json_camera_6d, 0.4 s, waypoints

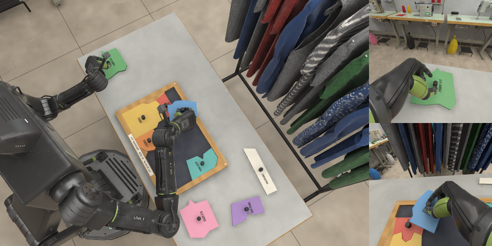R -7 -53 1334, -16 -36 92, 97 -23 8, 3, tips 15 34 125, 15 60 126, 7 45 66, -10 42 58, -22 41 53. L -354 -270 1441, 32 -23 92, 84 51 -17, 17, tips 15 -24 124, 15 -69 125, 6 -43 74, -10 -40 66, -21 -39 59. Base. Camera 1336, 0 -32 -95
{"right": {"position": [-0.007, -0.053, 1.334], "rotation": [-0.179, -0.904, -0.388, 0.971, -0.225, 0.077], "gripper": 0.003, "thumb": [0.015, 0.034, 0.125], "index": [0.015, 0.060, 0.126], "middle": [0.007, 0.045, 0.066], "ring": [-0.010, 0.042, 0.058], "little": [-0.022, 0.041, 0.053]}, "left": {"position": [-0.354, -0.270, 1.441], "rotation": [0.435, -0.827, -0.357, 0.840, 0.515, -0.169], "gripper": 0.017, "thumb": [0.015, -0.024, 0.124], "index": [0.015, -0.069, 0.125], "middle": [0.006, -0.043, 0.074], "ring": [-0.010, -0.040, 0.066], "little": [-0.021, -0.039, 0.059]}, "base": [0.000, 0.000, 0.000]}

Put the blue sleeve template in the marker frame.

{"right": {"position": [-0.042, -0.008, 1.320], "rotation": [-0.436, -0.792, -0.427, 0.814, -0.549, 0.188], "gripper": 0.000, "thumb": [0.016, 0.042, 0.123], "index": [0.016, 0.053, 0.123], "middle": [0.007, 0.044, 0.066], "ring": [-0.011, 0.042, 0.058], "little": [-0.021, 0.041, 0.054]}, "left": {"position": [-0.354, -0.270, 1.441], "rotation": [0.435, -0.827, -0.356, 0.840, 0.516, -0.170], "gripper": 0.016, "thumb": [0.015, -0.024, 0.124], "index": [0.015, -0.069, 0.125], "middle": [0.006, -0.043, 0.074], "ring": [-0.010, -0.041, 0.065], "little": [-0.021, -0.039, 0.059]}, "base": [0.000, 0.000, 0.000]}
